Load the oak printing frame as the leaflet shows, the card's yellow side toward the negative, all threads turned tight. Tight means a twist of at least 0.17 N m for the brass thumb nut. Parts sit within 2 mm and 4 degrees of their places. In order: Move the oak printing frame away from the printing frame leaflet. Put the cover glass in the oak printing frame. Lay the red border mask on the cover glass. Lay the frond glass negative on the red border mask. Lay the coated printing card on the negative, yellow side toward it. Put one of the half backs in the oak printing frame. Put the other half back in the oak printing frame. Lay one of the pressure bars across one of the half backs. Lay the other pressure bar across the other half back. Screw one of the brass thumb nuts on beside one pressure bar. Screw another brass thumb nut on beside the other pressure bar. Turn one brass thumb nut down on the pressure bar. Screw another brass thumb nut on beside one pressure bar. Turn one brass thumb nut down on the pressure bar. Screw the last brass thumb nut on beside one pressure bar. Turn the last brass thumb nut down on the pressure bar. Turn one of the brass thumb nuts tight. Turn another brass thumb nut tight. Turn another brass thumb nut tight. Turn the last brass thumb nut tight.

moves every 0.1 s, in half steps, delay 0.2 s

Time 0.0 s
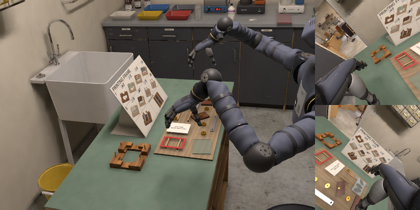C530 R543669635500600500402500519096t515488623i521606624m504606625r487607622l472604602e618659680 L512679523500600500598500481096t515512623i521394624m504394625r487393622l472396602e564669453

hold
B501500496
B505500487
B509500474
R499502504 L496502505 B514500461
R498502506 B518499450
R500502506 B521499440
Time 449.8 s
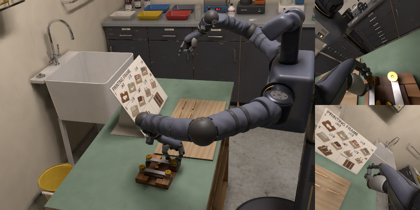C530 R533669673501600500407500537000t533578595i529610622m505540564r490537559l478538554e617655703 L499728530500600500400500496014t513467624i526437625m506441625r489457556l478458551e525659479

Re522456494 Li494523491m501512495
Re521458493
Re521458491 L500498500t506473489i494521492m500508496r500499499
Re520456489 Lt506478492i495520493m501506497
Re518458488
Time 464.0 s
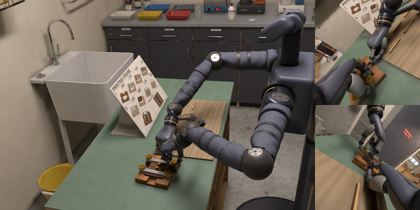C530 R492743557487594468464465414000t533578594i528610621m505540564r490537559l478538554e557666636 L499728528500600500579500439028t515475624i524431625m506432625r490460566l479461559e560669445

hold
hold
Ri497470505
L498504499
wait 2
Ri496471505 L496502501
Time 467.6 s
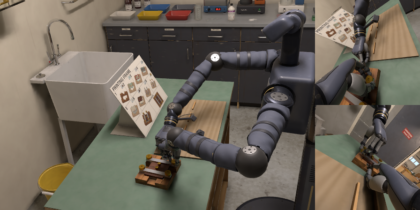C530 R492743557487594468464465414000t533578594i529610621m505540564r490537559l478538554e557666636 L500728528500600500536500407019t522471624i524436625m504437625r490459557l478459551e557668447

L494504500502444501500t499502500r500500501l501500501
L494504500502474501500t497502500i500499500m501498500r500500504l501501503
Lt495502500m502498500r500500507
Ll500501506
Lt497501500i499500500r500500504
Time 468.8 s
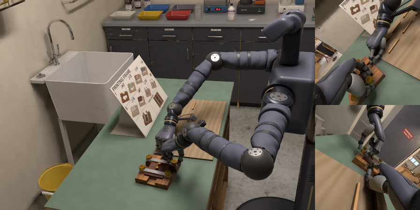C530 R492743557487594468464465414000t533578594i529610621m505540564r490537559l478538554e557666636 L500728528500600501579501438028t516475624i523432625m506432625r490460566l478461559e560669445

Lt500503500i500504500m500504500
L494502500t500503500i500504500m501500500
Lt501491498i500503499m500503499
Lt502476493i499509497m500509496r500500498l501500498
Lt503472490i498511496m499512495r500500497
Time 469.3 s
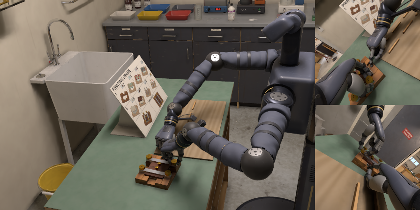C530 R492743557487594468464465414000t533578594i529610621m505540564r490537559l478538554e557666636 L500728529499600501579501438021t515473624i524437626m506436625r490460566l478461559e560669445

Ri497472506 L496504499498518499500i498512496l501499497
L496504499499548498500i498513495m500512494r500500497
L494504498501568498500t502475491m500512495l500500498
L494504500500576500500t499476491r499500497l500500498
Ri496471506 L496504501500580500500t497474490i497515495m500512495r499500497l500500498
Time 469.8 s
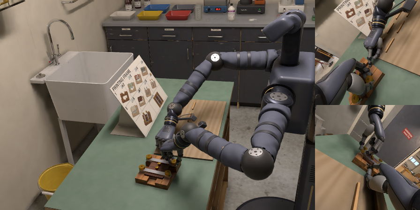C530 R492743557487594468464465414000t533578594i529610621m505540564r490537559l478538554e557666636 L500728528500600500568500426016t517468624i524437625m506438625r491460562l479460556e560669445

Re498496477 L496502501500580500500t495470487i497516494m500514494l500499498e461490522
Ri496471505 L494502500502554501500t494468485i497517493m500515493r500499497l500499498
L494502500502522501500t493469486l500499498
R503532503i496470505 Lt492470486i497515494m500513494l500499498
Lt491472487r500499499
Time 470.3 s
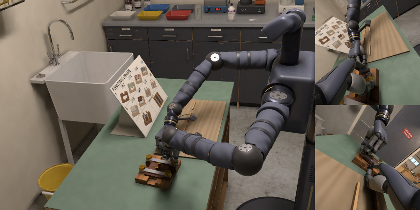C530 R492743557487594468464465414000t533578594i529610621m505540564r490537559l478538554e557666636 L500728528500600500510500400013t523467624i524439625m506439624r490459558l478459553e553667449

Lt492476490i497512496m500511495
L496502499500492500500t496490497i499505498m500505498
Ri497471505 L496502499500480500500t500501500i501500500m500499500r500501500l500500501
L494502498501474498500t500502500i501499500m500498500
L496498501501474498500t500502500i500498500m500497500
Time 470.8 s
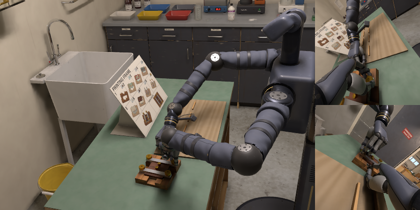C530 R492743557487594468463465414000t533578594i529610621m505540564r490537559l478538554e557666636 L500728528499600500510501401014t522468624i524438625m505439625r490458556l478458551e554667449

L496486499498476499500t500503500i500496500m500497500
L495470496498480499500t497508500i500492500m500493500r500500502l500500501
L492472492500464500500t495507500i500494500m501494500r500501506l501503503
L489486487501442498500t494505500i499496500l501501503
L490496485501426498500
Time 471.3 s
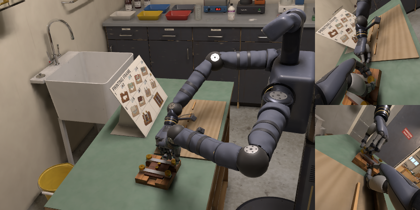C530 R492743557487594468463465414000t533578594i529610621m505540564r490537559l478538554e557666636 L499724528500600500532500405026t522473624i525433625m505433625r490459557l478458552e558667447

L488502482500420500500t497500500r500500502l500500502
L488504482500416500500r500500502
L486502482500410500500t499500500r500500502l500500502
R501532504513500497500i496471506 L486502482500406500500r500500502l500500502
L485504479500400500500
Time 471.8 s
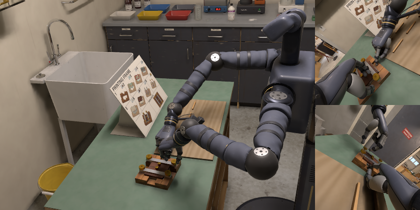C530 R492743557487594468463465414000t533578594i529610621m505540564r490537559l478538554e557666636 L498722523500600500584500446034t516478624i524429625m506429625r490460564l478460556e563668444

L486504477501394498500
R501532502 L484504477499392498500l501501501
L484504477499390498500
L486504477499392498500
Ri497470505 L488506478497396497500
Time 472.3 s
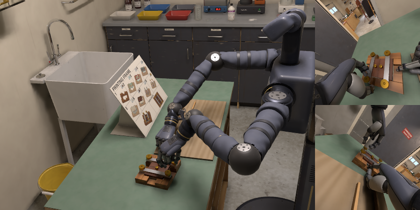C530 R492743557487594468463465414000t533578594i529611621m505540564r490537559l478538554e557666636 L495722518500600501593500536034t515478624i524429625m506429625r490460566l478460559e550668451

L488510482497414497500
L491518487499436498500
L492526492499462498500e478480521
L495530495499482498500e484476514
L494524498
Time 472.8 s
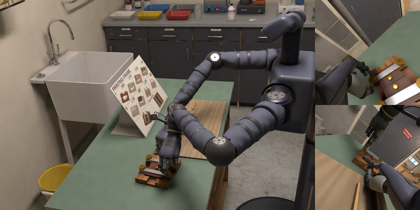C530 R492743557487594468463465414000t533578594i529610621m505540564r490537559l478538554e557666636 L493723512499600501535500594034t515478624i524429625m506429625r490460566l479461559e536670464

Ri496471505 L496518501501498498500
L496510499
L496506499
hold
hold
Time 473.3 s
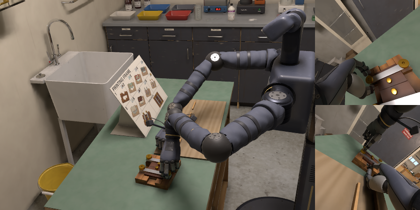C530 R492743557487594468463465414000t533578594i529610621m505540564r490537559l478538554e557666636 L493728512499600500526500596034t515478624i524429625m506429625r490460566l479461559e534667466

hold
Lt500493500i500507500m500507500
Lt500498500i500502500m500501500
Lt501486497i499506499m500506498r500499499l500500499
Lt500497500i500504500m500504500r500499500l500500501
Lt499503501m500503501r500500501l500500501
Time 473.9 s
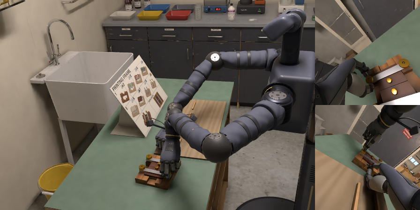C530 R492743557487594468463465414000t533578594i529610621m505540564r490537559l478538554e557666636 L493728512500600500527500596027t515474624i524432625m506432625r490460566l479461559e534667466

Li500500501m500498502
Lt501487496i499505498m500504498r500500499l500500499
Lt503470489i498513495m499513494r500500497l500500497
Lt504463484i498518493m499517492l501500497
Lr500500497l501499497
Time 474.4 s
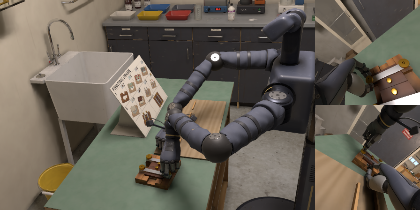C530 R492743557487594468463465414000t533578594i529610621m505540564r490537559l478538554e557666636 L493728512500600500527500596019t515471624i523437625m506437624r490460565l479461559e534667466

Ri497471506 L496502499500522500500t505466485r500500497
L494502498500568500500r500500497l500500498
L494502498501604498500t505468486m500514494r500500497l500500498
L496502499500616500500t504470487i497514495m500513494r500500497l500500498
L496502501500618500500t503471488i497513495m499512495l500499498
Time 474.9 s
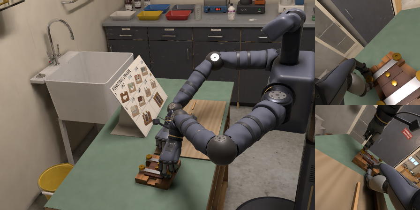C530 R492743557487594468463465414000t533578594i529611621m505540564r490537559l478538554e557666636 L493728512500600500557500582016t515469624i524438624m506438624r490460561l479460555e537667462

L496502501500616500500t501473489i497513496r500499498l500499498
L496502501502608501500t501474490i497513496m500510496
Ri496471505 L496502501502594501500t500475490r499499499l500499499
L494502500502584501500t500476491r499499499l500499499
L496504501502580501500t500477492i498513496m500510496
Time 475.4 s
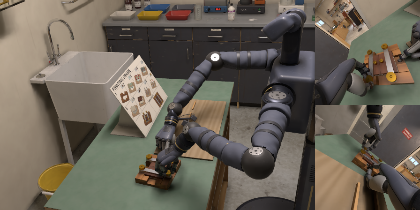C530 R492743557487594468463465414000t533578594i529610621m505540564r490537559l478538554e557666636 L493728512501600499600499493016t517468624i523437625m506438624r491459557l479459552e561668445

Ri497471505 L496502501502576501500t499478492m500509496r500499499
R501532504 L496502501502574501500i498512496r500498499
L496504501500574500500t499479492
L496502501500576500500m500508497
L496502501501580498500i499512496
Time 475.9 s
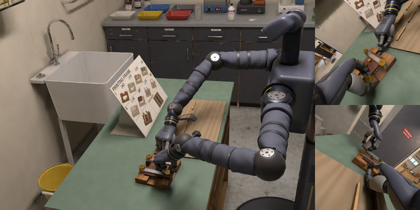C530 R492743557487594468463465414000t533578594i529609622m505540564r490537559l478538554e557666636 L493728512500600500570500429016t517468624i523437625m506438624r490457556l478458551e568667442

R501530504i497472505 L495502503501574498500t498479492m500509496
L495502503500544500500
L497502503500516500500t497478491
hold
Ri496472505 L498502501
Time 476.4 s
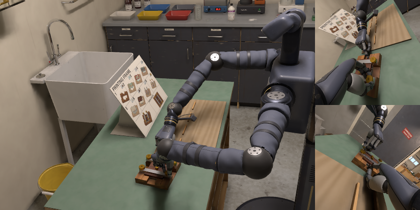C530 R492743557487594468463465414000t533578594i530609622m505540564r490537559l478538554e557666636 L492728512500600500523500403016t518469624i524437625m506439624r490457556l478458551e560668446

L498502501500498500500t496484495i499509497m500505498
Ri496473505 L498502501500488500500t499495499i500503499m500502499
L498502501500472500500t500501500i500499500m500499500
L498502501500450500500t500502500i500497500m500498500
L498500501500432500500t500502500i500496500m500497500
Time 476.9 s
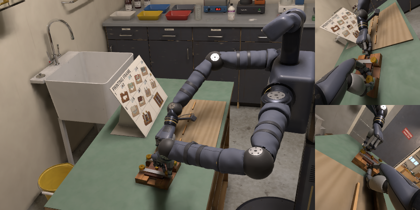C530 R492743557487594468463465414000t533578594i529609622m505540564r490537559l478538554e557666636 L492728512500600500529500404018t518470624i524437625m506438624r490457556l478458551e560668445

L498502499500426500500t501502500m500497500
L496504501500426500500
Ri496473504 L496504501501430498500
L494502500501454498500t498501500m500499500r500502504l501502502
L494504500500482500500i499499500m500498500r500501503l501503503
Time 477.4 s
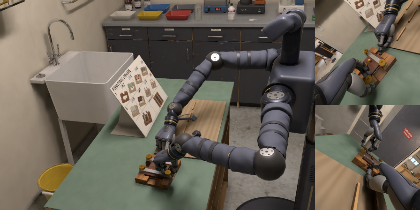C530 R492743557487594468463466414000t533578594i529609622m505540564r490537559l478538554e557666636 L493728512500600500579500439025t518473624i524433625m506434625r490457556l478458551e568667442

R501530504 L496504501t497501500r500502506l500502506
Ri497472505 Li500499500m500499501r500500504
Lr500500504l500500503
Lr500500502l501500502
Lr500500502
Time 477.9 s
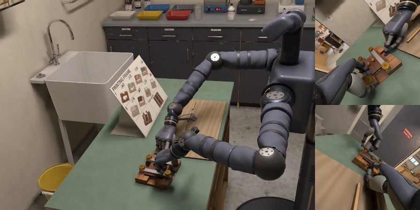C530 R492743557487594468463466414000t533578594i528609621m505540564r490537559l478538554e557666636 L493728512500600500587500451028t515474624i524432625m506432625r490459562l478461557e568667442

Ll500500502
Lt500497500i500503500m500504500r500501502
Ri497472506 Lt500496500i500504500m500505500l500500501
Lt500496500i500504500m500506500
Lt500499500i500505500m500505500
Ri496473506 Lt500501500i500505500m500501499
Lt500499500i499500500m500502499
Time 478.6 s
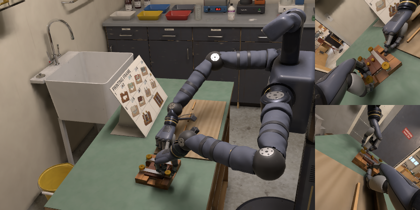C530 R492743557487594468463466414000t533578594i529610621m505540564r490537559l478538554e557666636 L493728512500600500587500451021t515472624i524435625m506436626r490460566l478461560e568667442

L496504499t501485496i499504498m500508497r500500499l501500499
Lt502474491i498510496m500513495r500500497l501500497
L496504499501502498500t503473490i498512496m499514494
L496504499501526498500r500500497l501500497
L496504499500554500500t503473490i498512496m499515493r500500497l501500497
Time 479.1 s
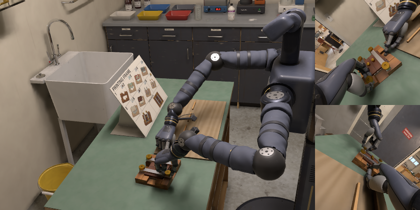C530 R492743557487594468463466414000t533578594i528610621m505540564r490537559l478538554e557666636 L493728512500600500587500451017t515470624i524438625m506438626r490460564l479461558e568667442

Ri497472505 L494504498500568500500t503469487i498515495m500517492r500500497
L496504499500574500500t502466484i498518493m500518491r500500497l500500498
L496502501500580500500t499467485r500499497l500500498
L498502501500576500500t496470486i497518493m500515493l500499498
L497502503502548501500t494472487i496517493m501514493r500499498
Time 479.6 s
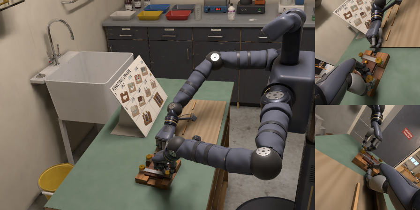C530 R492743557487594468463465414000t533578594i529609622m505540564r490537559l478538554e557666636 L492728511500600500550500413014t521467623i524437625m505441625r490460559l479461554e565667443

Lt492474489i496516494m502512494l500499499
L498500501501504498500t491475489i497515494r499499499l500499499
Lt490475490i498515495m501511495r499499499
Ri496474505 Lt489477490i498514495l500499499
L498502501498498499500t493483494i498510497m500508497r500499499
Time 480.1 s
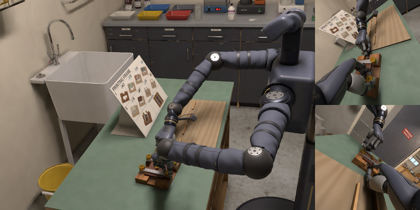C530 R492743557487594468463465414000t533578594i529609622m505540564r490537559l478538554e557666636 L492728512500600501523501403014t522467623i524437625m505440625r490459557l479459552e560668446

L498502501498490499500t498494498i498503499m500503499r501500500
L498502501500476500500t502500500i499499500m500500499r500501501l500501501
Ri497474505 L496502499500452500500t502501500i500497500m500498500
L498500499500432500500t501502500i500497500m500497500
L498500501500424500500t501503500i500496500m500497500
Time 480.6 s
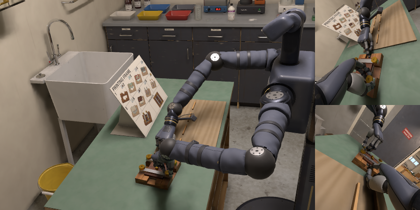C530 R492743557487594468463465414000t533578594i529610621m505540564r490537559l478538554e557666636 L492728512500600500536500407018t522470624i524436625m505439625r490459557l478459552e561668445

L496502501500426500500t497504500i499496500m501495499r500500502l500500502
L496506501500430500500t495503500i499498500m501495499r500501506l501500503e509504496
Ri497474505 L496504501500452500500t494502500m501497500l501501502
L494502500500480500500l501502503
Lr500500502l501502503
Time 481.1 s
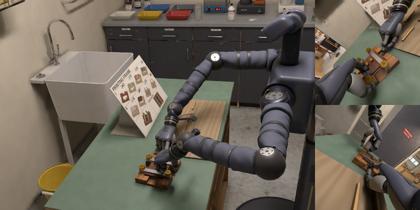C530 R492743557487594468463465414000t533578594i529610621m505540564r490537559l478538554e557666636 L493728512500600500585500447028t519474624i524432625m506432625r490460561l478460554e568666442

Lt499500500r500500502
Lr500500502l500500502
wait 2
Ri497474505 Lt499495500i500504500m500505500l500499501
Lt499491500
Lt500496500i500505500m500505500
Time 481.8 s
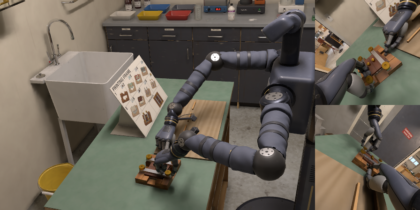C530 R492743557487594468463466414000t533578594i529610621m505540564r490537559l478538554e557666636 L493728512500600500587500451028t516475624i524432625m506431625r490460565l479462558e568667442

Lt500502500i500505500m500505500
Li500505500m500502500
Lt501488497i499504499m500504498
Lt503473491i498510496m500510495r500499498l500500498
Lt504463484i497516493m499516492r500500497l501500497
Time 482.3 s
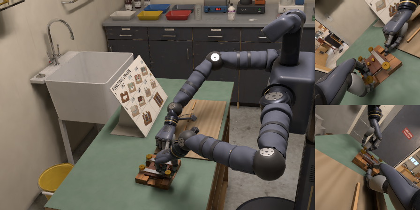C530 R492743557487594468463466414000t533578594i529610621m505540564r490537559l478538554e557666636 L492728512500600500587500451021t515473624i524438626m506438626r490460566l478461559e568667442

L496504499500510500500i497517493m499516492r500500497
L496504499501538498500t504465484i497518493m499517492r500500497l501499497
L496504499501562498500r500500497
L496504501500572500500t502467485m500516492r500500497l500500498
Ri496474505 L498504501500576500500t499468486m500513493r500499497l500500498
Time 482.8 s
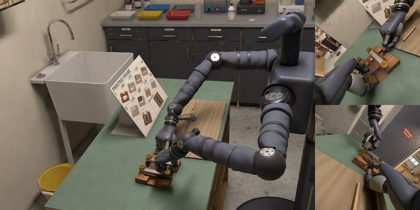C530 R492743557487594468463466414000t533578594i529610621m505540564r490537559l478538554e557666636 L493728512500600500580500440015t517468624i523437625m505439625r490460562l479461556e568667442

L499502502500580500500t495470487i499519493m500511495l500500498
L499502504500566500500t494471488i499519493r500499498l500499498
L498502501500536500500t493472488i498518493m501510495r500499498
Lt492474489i497516494l500499499
Ri496475505 Lt491475489i497515494m502510495r499499499l500499499
